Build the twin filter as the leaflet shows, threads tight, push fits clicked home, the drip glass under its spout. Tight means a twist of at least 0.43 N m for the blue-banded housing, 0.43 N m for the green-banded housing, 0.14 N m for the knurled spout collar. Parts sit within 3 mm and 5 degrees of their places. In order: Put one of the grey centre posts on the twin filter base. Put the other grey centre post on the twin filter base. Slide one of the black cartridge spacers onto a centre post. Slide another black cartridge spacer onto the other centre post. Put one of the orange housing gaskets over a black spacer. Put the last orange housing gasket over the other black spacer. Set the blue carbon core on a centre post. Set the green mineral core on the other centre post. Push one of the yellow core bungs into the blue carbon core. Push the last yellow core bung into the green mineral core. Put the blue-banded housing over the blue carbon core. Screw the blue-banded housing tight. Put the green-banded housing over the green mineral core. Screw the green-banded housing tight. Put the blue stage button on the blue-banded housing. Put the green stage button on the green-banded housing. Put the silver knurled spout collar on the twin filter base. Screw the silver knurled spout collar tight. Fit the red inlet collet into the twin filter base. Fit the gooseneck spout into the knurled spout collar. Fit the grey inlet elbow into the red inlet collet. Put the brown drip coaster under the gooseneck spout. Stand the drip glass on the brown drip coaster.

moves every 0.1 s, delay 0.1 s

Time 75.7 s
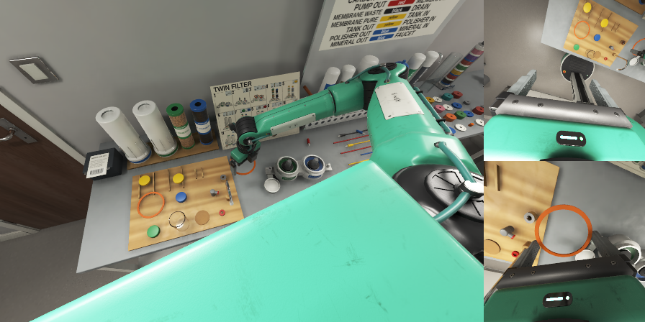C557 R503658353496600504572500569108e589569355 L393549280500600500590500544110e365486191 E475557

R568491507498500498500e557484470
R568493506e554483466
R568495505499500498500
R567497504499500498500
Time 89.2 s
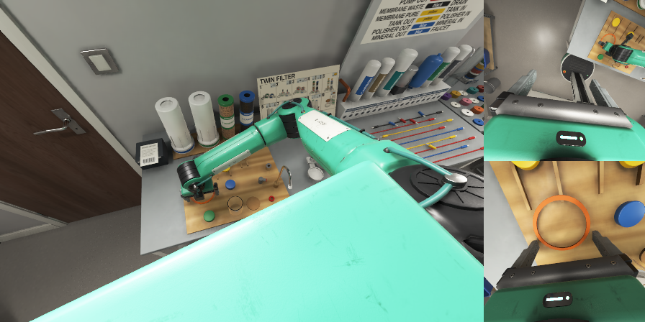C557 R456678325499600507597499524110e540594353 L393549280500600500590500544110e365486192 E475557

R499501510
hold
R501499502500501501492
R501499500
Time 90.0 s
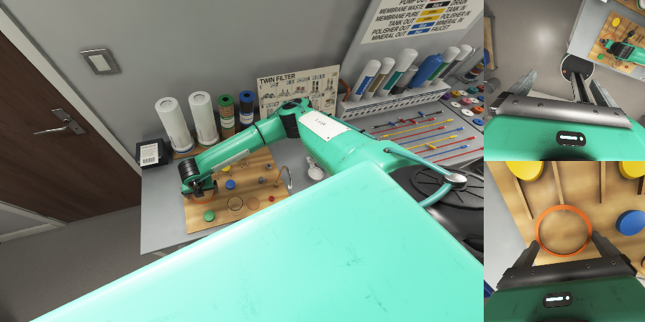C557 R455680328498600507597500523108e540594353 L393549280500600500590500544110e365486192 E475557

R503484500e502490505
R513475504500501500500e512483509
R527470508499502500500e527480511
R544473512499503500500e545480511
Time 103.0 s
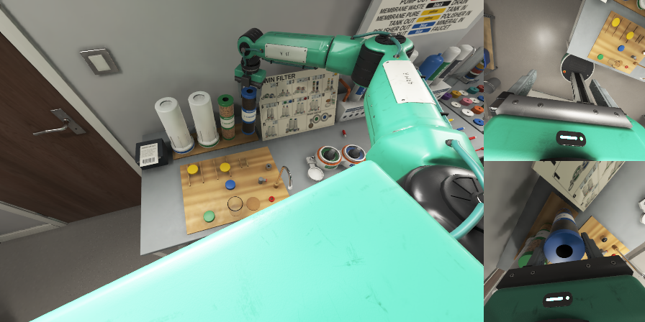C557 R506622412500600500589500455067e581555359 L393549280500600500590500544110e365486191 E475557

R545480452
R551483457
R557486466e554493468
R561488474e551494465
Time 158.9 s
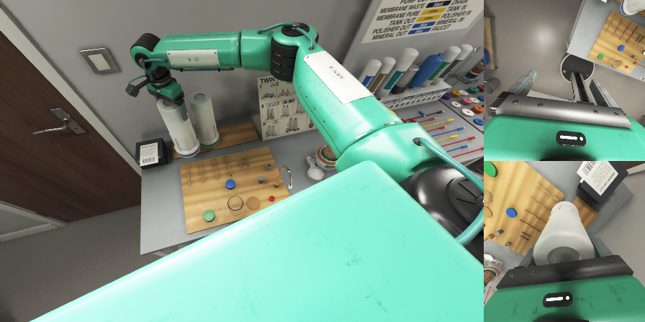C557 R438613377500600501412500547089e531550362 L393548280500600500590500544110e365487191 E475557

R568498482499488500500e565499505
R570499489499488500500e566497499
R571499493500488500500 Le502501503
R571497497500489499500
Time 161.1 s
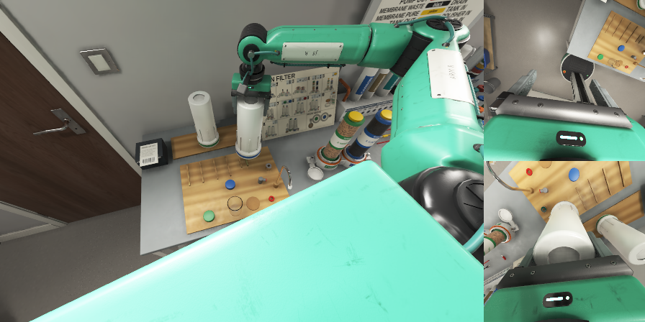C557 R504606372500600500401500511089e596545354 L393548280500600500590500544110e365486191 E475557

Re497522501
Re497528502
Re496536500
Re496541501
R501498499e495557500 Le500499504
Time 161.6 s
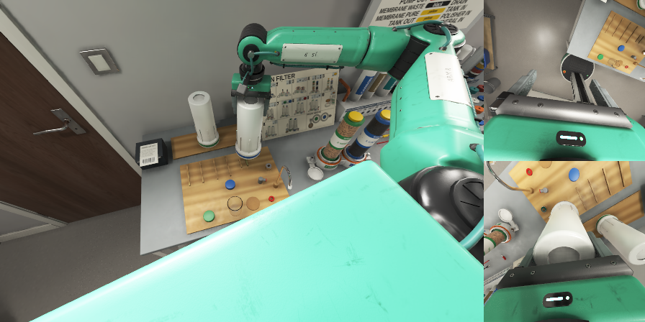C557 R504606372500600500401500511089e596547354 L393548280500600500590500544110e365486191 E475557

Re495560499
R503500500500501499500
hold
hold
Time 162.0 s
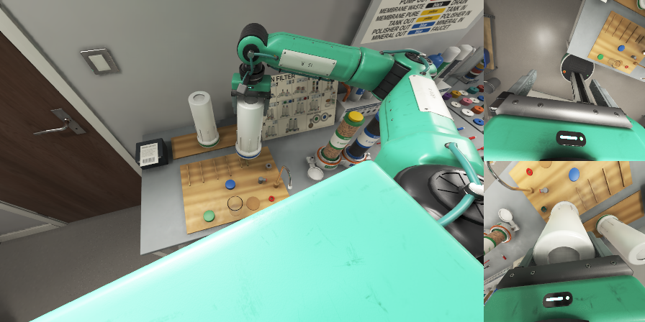C557 R504606372500600500401500511089e595562354 L393548280500600500590500544110e365486191 E475557

hold
R507496496
R516494494
R530489490
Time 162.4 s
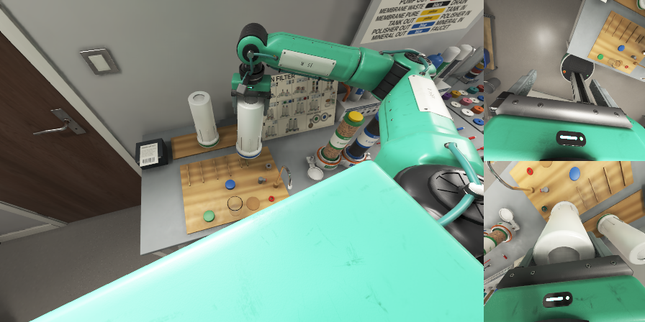C557 R505605372501600500401501511089e596562354 L393549280500600500590500544110e365486191 E475557

R542485485
R552481482
R558479480
R560478479
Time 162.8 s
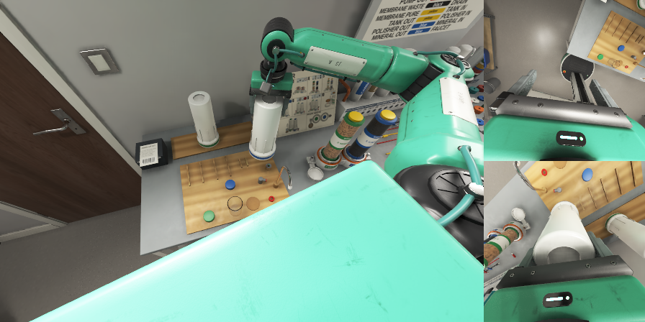C557 R521600367500600500401500511089e611558345 L393548280500600500590500544110e365486191 E475557

R560478479
R559478479
R559478478
R558477477
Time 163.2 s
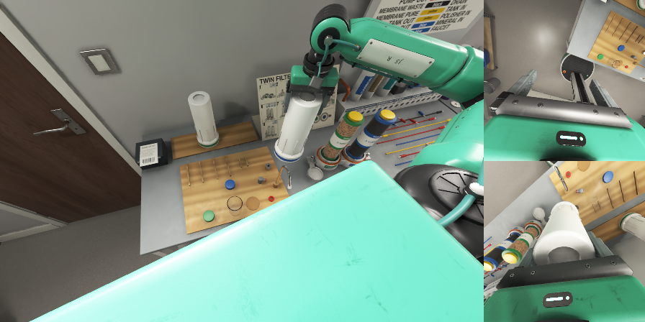C557 R546592359500600500401500511089e632552325 L393548280500600500590500544110e364486192 E475557

R558477477
R558476477
R558476478499500500500e522492438
R558473482e517498442
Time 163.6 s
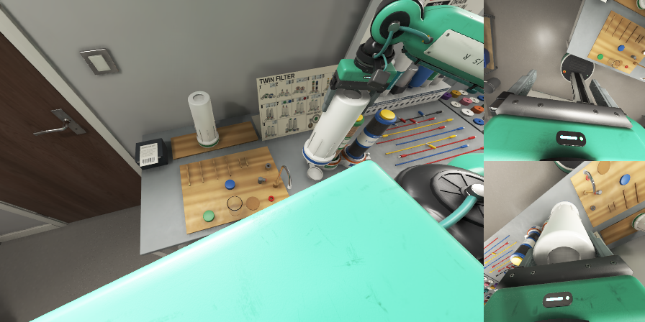C557 R567584352500600500401500511089e646546299 L392548280500600500590500544110e364486192 E475557

R558472487e511493447
R557470496e505479456
R556468506e500466466
R553466517e496459479
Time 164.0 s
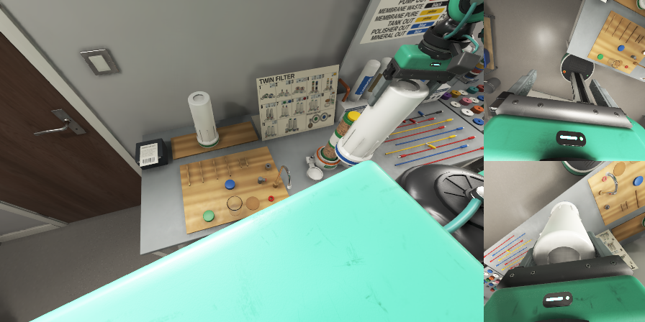C557 R591574346500600500401500511089e651542276 L392549281500600500590500544110e364486192 E475557

R549466525e492455493
R544468530500500499500e492463505
R539472531e492472513
R531478527e494483516
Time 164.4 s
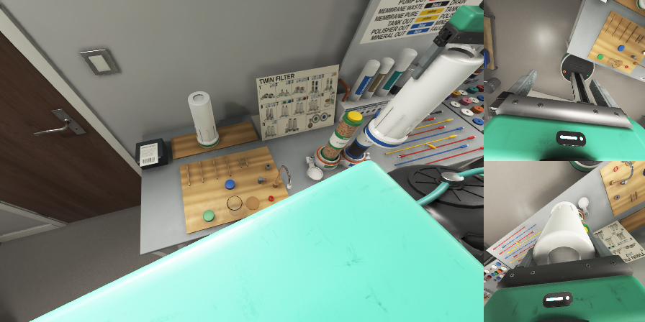C557 R615559356500600499401500511089e649525271 L392549281500600500590500544110e364486193 E475557

R522484520e495488513
R514490513e495489509
R509494508e496491506
R503498503e498495503
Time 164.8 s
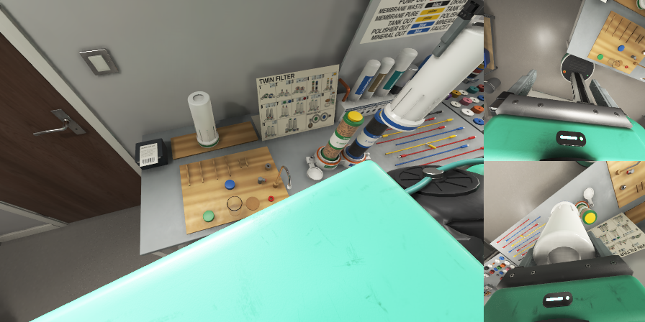C557 R626553365500600499401500511089e646518276 L392548281500600500590500544110e364486192 E475557

R500503500
R499504498
R500502498
R500500498
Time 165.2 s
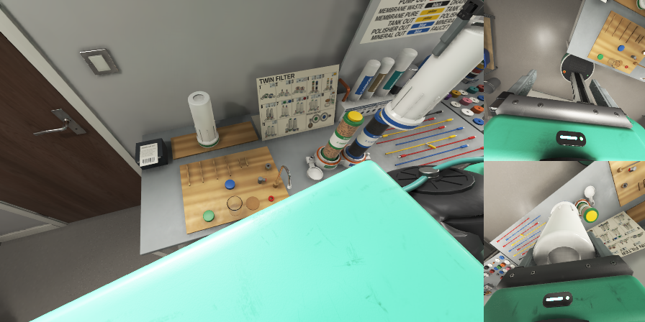C557 R627554367500600500401500511089e646517277 L392548281500600500590500544110e364486192 E475557

hold
hold
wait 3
R498497498
hold
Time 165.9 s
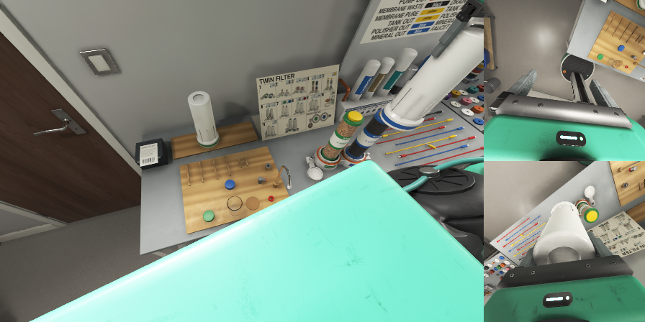C557 R627555366500600500401500512089e646517276 L392548281500600500590500544110e364486192 E475557

hold
R499498498
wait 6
R499499503
R499500510
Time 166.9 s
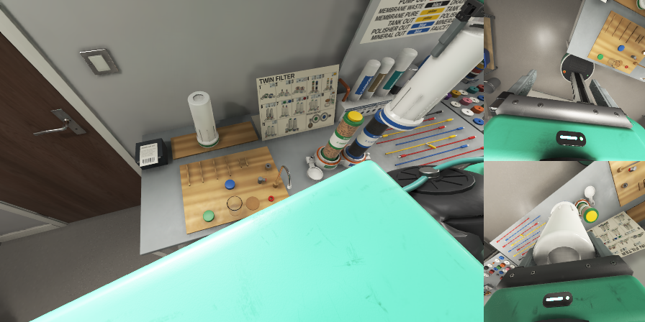C557 R627555367500600500401500512089e646517277 L392548281500600500590500544110e364486192 E475557

R499502520501500499500
R498503526
R498503523501500499500
R498502515
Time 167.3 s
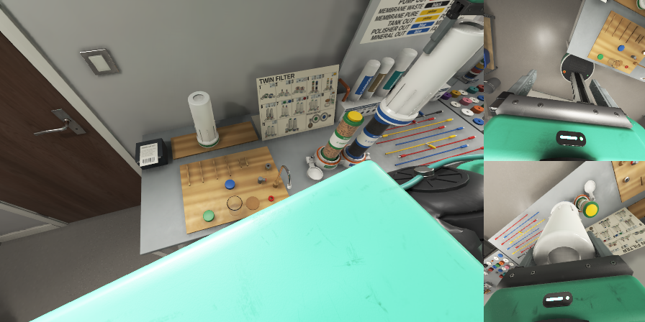C557 R627556375501600500401501512089e646520285 L392548281500600500590500544110e364486192 E475557

R499506505
R499513499
R500528496
R500542497
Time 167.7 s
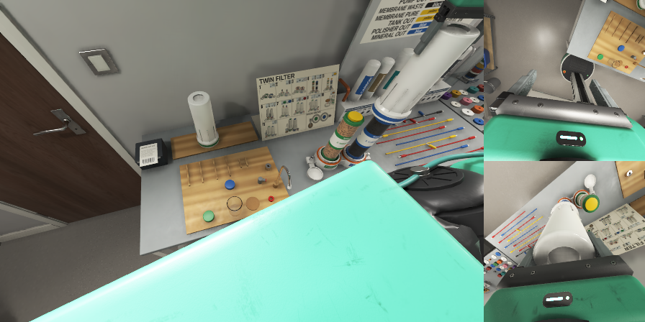C557 R626559379502600501401502512089e645522288 L392548280500600500590500544110e364486191 E475557

R500554499
R500558499
R499556498
R499549498
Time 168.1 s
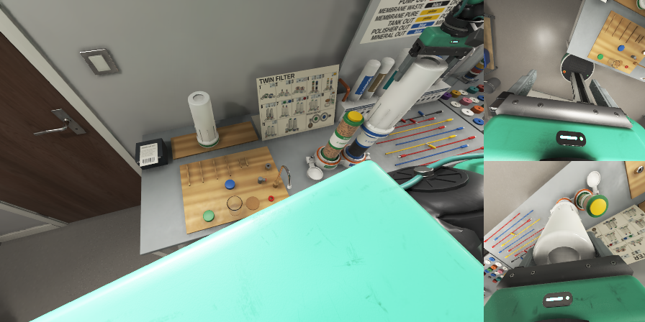C557 R626579379502600501401501512089e646523287 L392548281500600500590500544110e364486192 E475557

R499537497
R499525497
R499516498
R499511499
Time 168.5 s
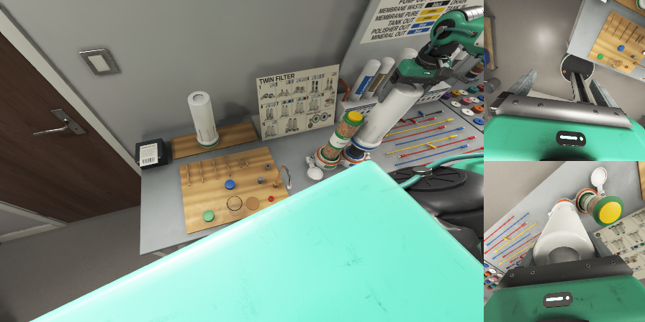C557 R626600379502600501401502512089e646525288 L392548281500600500590500544110e364486192 E475557

R500505499
hold
R499498498
hold
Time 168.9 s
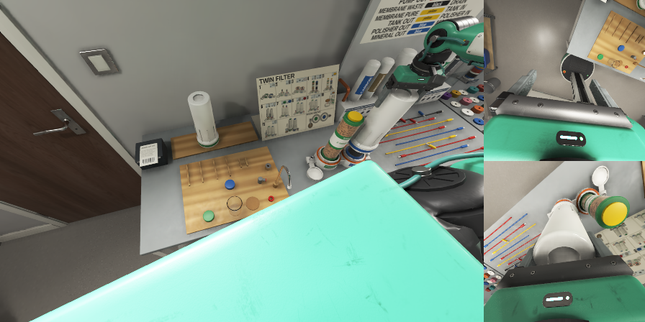C557 R626604379502600501401502512089e646526289 L392548281500600500590500544110e364486192 E475557

hold
hold
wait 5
R500503498
R500510498
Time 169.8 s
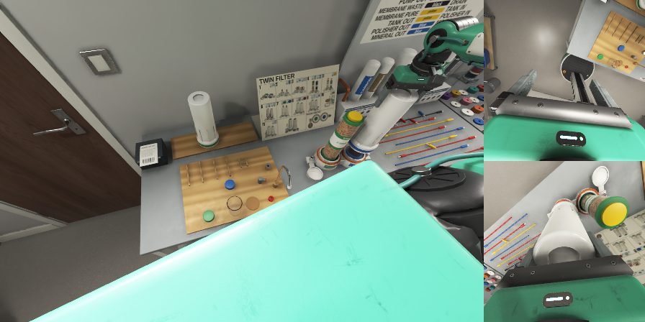C557 R626604379502600501401502512089e646526289 L392548281500600500590500544110e364486192 E475557

R501520497
R502526497
R502524497500499500500
R501515497
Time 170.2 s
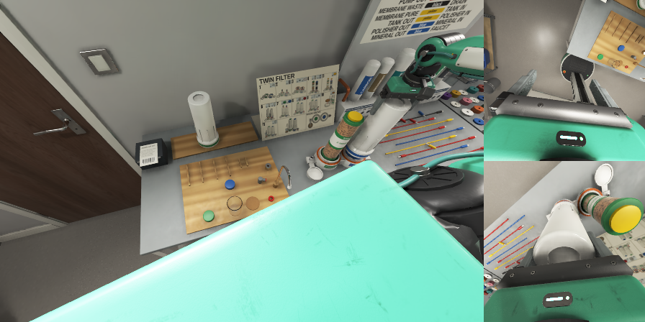C557 R627614378502600501401502512089e646527291 L392548281500600500590500544110e364486192 E475557

R500508498
R499504498
R499503498
R499504498
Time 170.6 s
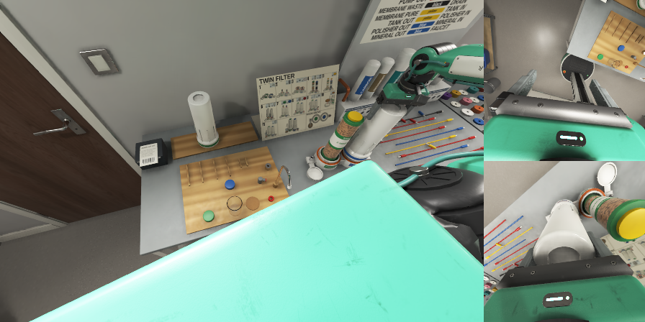C557 R627618378502600501401502511089e646528292 L392548280500600500590500544110e364486192 E475557

R500504499
R500503499
R500501498
R499499498
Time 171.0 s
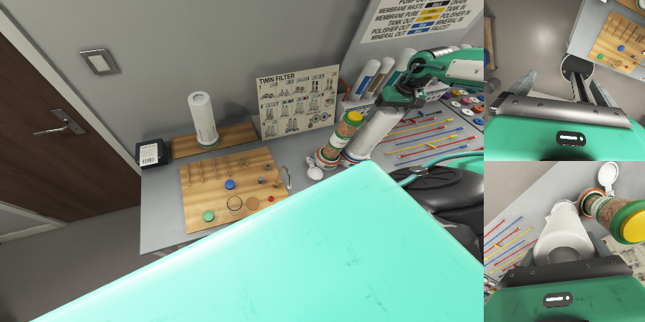C557 R628620378501600501401501511090e646529293 L392548281500600500590500544110e364486192 E475557

hold
hold
hold
R496500499500510498500
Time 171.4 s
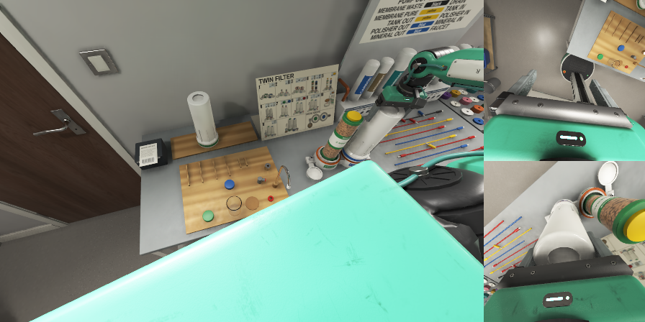C557 R628620378500600501401500511089e645529293 L392548281500600500590500544110e363487192 E475557

R497501499500523498500
R497501499500536498500
R496501499500546498500e500506504
R497501500500551498500e500507505
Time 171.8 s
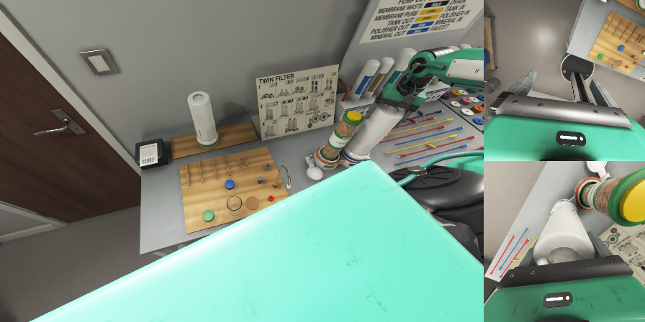C557 R628621379501600501408500540089e645528294 L392548281500600500590500544110e363487192 E475557

R497501500500552498500
R498501499500552498500
R498501499500552499500
R498501500500553499500
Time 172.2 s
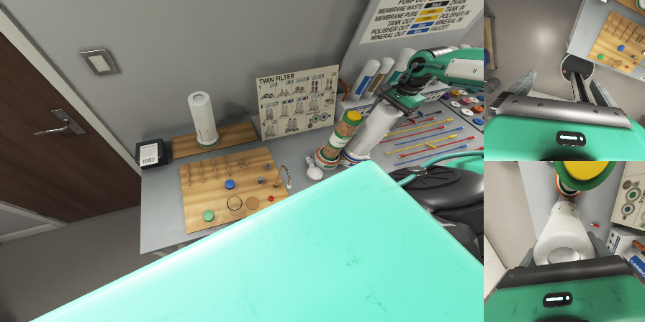C557 R628621379501600499468501595089e645529295 L392549281500600500590500544110e364486193 E475557

R499501499500552499500
R499501499500552499500
R499500499500552499500
R499500499500553499500
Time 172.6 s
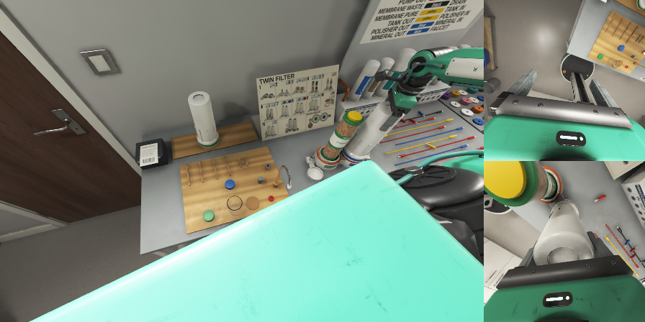C557 R629621379500600499541501591089e645528295 L392549281500600500590500544110e364486193 E475557

R499500498500553499500e500501501
R500500498500552499500
R500500498500552499500
R500500498500552499500
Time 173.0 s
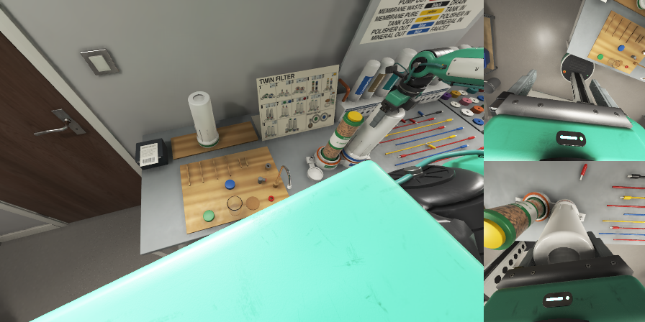C557 R629621379498600499592502538089e645528295 L392549281500600500590500544110e364486193 E475557

R500500497500552499500
R500500497500552499500
R499500496500552499500
R499500496500552499500
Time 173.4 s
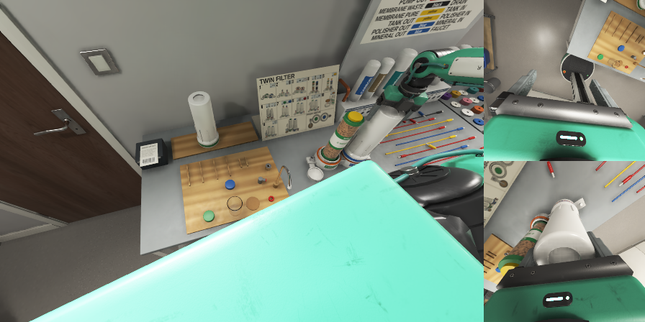C557 R629621378497600500593502464089e645525295 L392549281500600500590500544110e364486192 E475557

R499500496500552499500e499497500
R498500495500552499500e499498500
R498500495500552499500e499497500
R497500495500551499500
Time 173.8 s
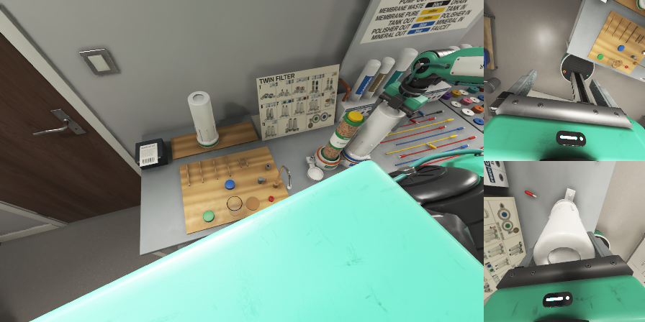C557 R629621378497600501543502410089e644523294 L392548280500600500590500544110e364486191 E475557

R497500496500551499500
R496500496501551498500
R495500497501551498500
R494500498501552499500
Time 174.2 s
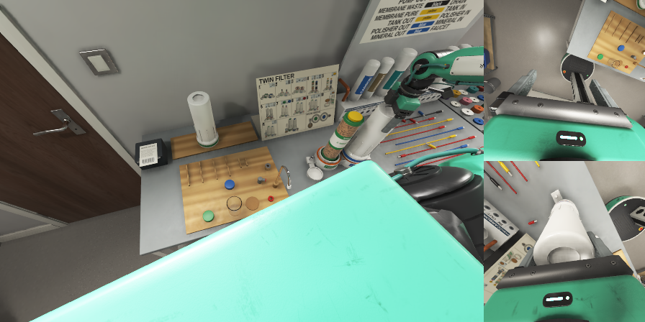C557 R628621378498600502479501402089e642521295 L392548280500600500590500544110e364487192 E475557

R494500498501550499500
R494500499501541498500e499500503
R494500499501530498500e500502502
R494500499501516499500e499501503
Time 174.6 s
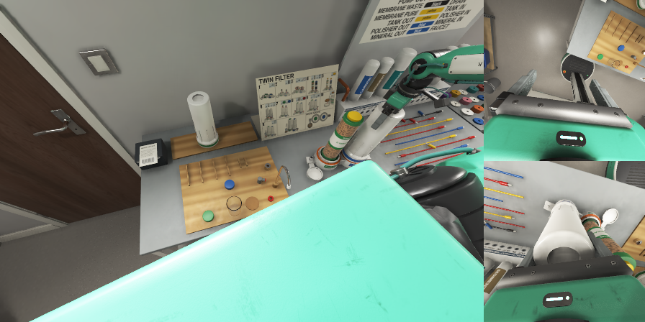C557 R628621378500600501418501443089e641519297 L392548281500600500590500544110e363487192 E475557

R495501498
hold
hold
R494499499
R494499499501499499510
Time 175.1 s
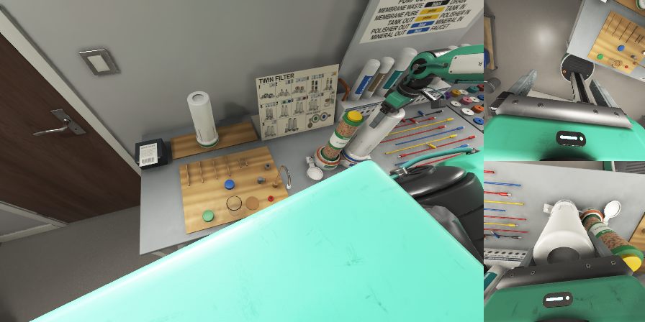C557 R628621378500600502413500451089e641518297 L392548281500600500590500544110e363487192 E475557

R494499499501499499508
hold
R498498498
R498498497500498499500
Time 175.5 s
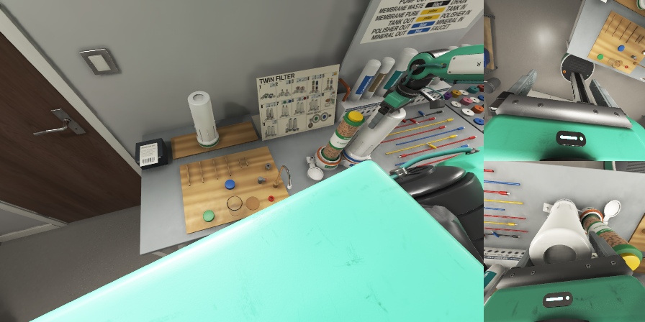C557 R628621378500600502413501450098e641518297 L392548281500600500590500544110e364486192 E475557

R498498497500488499500
R498497497500475500500
R498497496500459500500
R499498496500447500500
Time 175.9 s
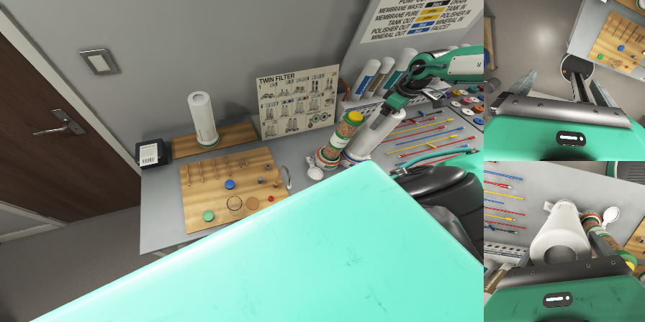C557 R628621377500600502423501437097e641518297 L392548280500600500590500544110e364486192 E475557

R500499496500441500500
R501499496500440500500
R502499497499440500500
R503499498499440500500e504510498
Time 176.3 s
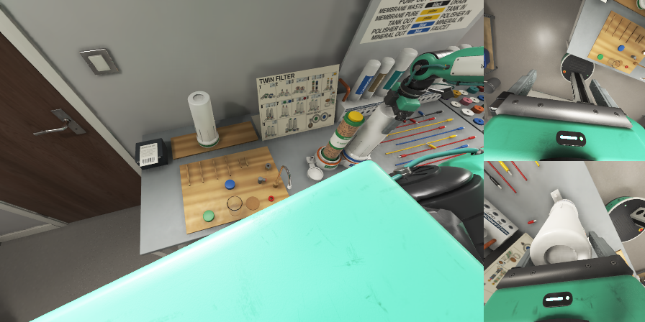C557 R628621377498600502491502400097e643520295 L392548281500600500590500544110e364486192 E475557

R503499498500440500500
R503498499500441500500
R502498500499441500500
R501499500499442500500
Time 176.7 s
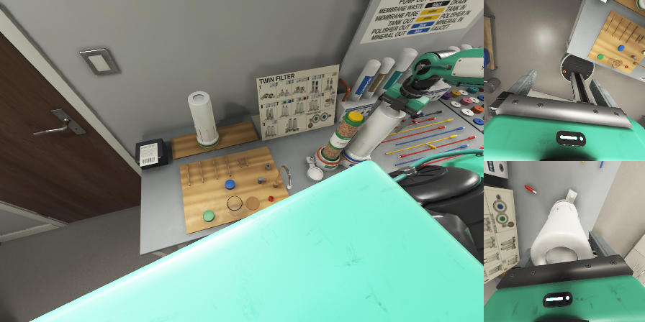C557 R629621377498600501562502421097e644523294 L392548281500600500590500544110e364486192 E475557

R501499500500442500500e503510499
R501498501500441500500
R501498501499441500500
R501499501499441500500
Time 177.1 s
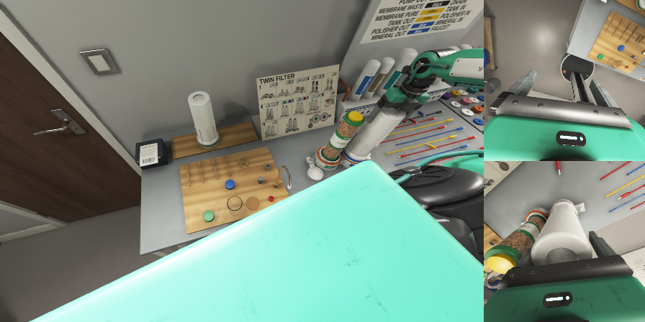C557 R630621378498600499600502495097e645527294 L392549281500600500590500544110e364486192 E475557

R501499501500441500500
R500499501500442500500
R500499501500442500500
R499499502499441501500
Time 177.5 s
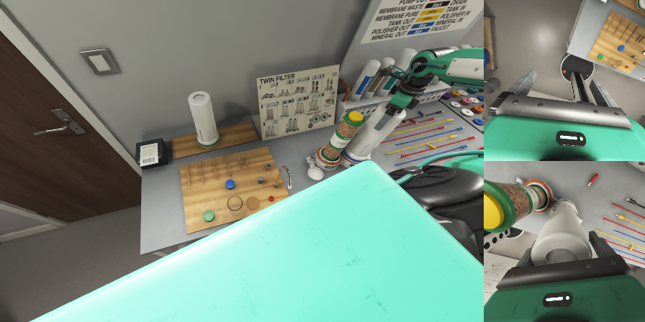C557 R630621379500600498562502579097e646528295 L392549281500600500590500544110e365486192 E475557

R499499502499441501500e501506501
R498499501500443500500
R498500500500453500500
R498500500500466500500
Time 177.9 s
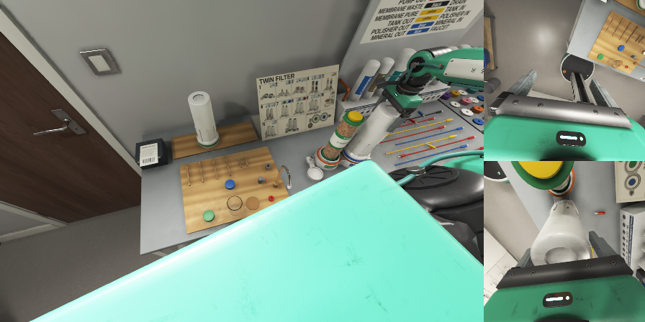C557 R629621379502600499482502598097e645530295 L392549281500600500590500544110e364486192 E475557

R498499500500482501500
R499499500500493501460
R500500500500499500460
R499500500500500500460
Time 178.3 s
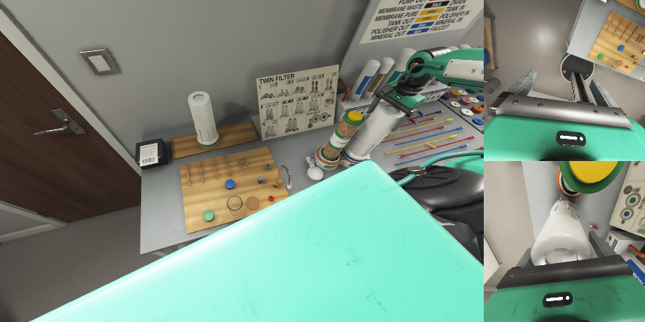C557 R629621379502600499452501588097e646529295 L392549281500600500590500544110e364486193 E475557

R498500500500501500490
R498500500500503500490
R499502500500512500490
R499503500500523500500
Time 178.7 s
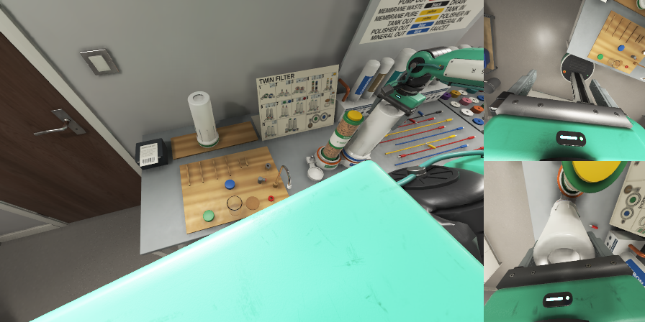C557 R629621379502600499452502588090e645530295 L392549281500600500590500544110e364486193 E475557

R500504500500538500500
R501504500501549500500e500504502
R502504500501554500500
R502505499501555500500
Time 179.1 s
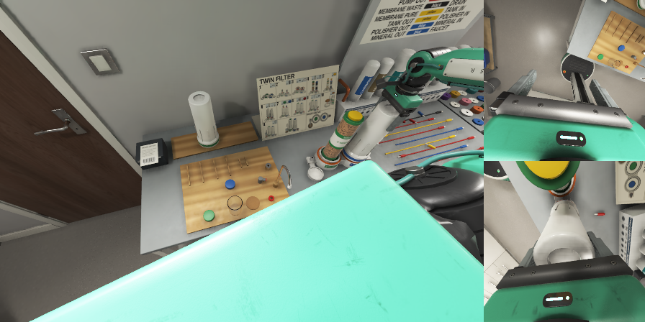C557 R630621379502600498499502600090e646530296 L392549281500600500590500544110e365486193 E475557

R503505499501555500500
R503505499501556500500
R503505499501556500500
R503506499501556500500
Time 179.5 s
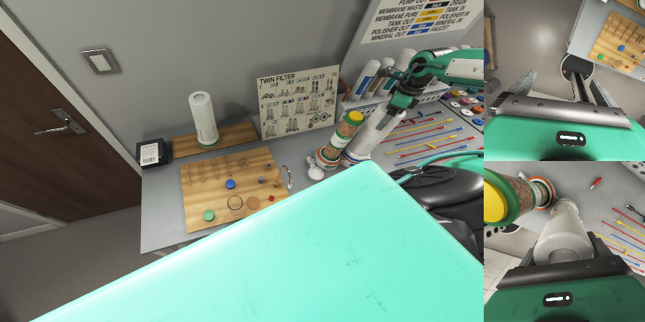C557 R630621379500600498562502578090e646528296 L392549281500600500590500544110e365486193 E475557

R503506498501556500500e500498499
R503506497501555500500e500498499
R503506497501555499500e500497498
R502507496502556499500
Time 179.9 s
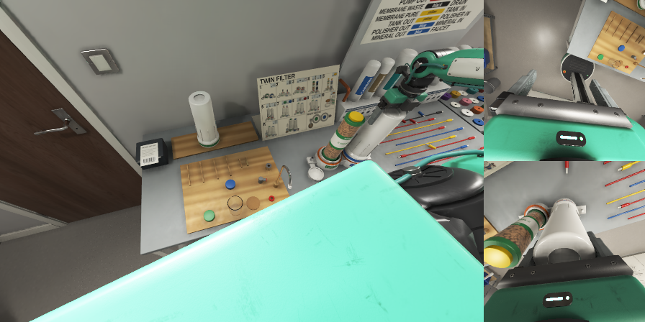C557 R630622378498600498600502501090e646527295 L392549281500600500590500544110e365486192 E475557

R501507495502556499500
R500507495501556499500
R499508495500556499500
R498508495500556499500
